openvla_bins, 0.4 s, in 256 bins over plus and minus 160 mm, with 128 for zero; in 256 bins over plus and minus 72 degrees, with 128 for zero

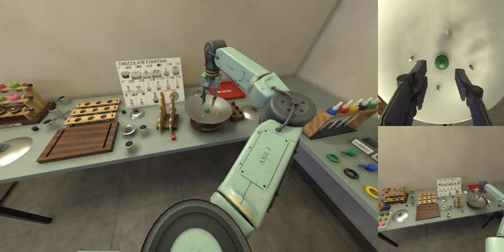R 104 -132 682, 0 70 71, 92 28 -27, 42. Base. Camera 549, 0 -70 -71

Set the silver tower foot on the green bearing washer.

81 118 100 128 142 142 133 128 128 128
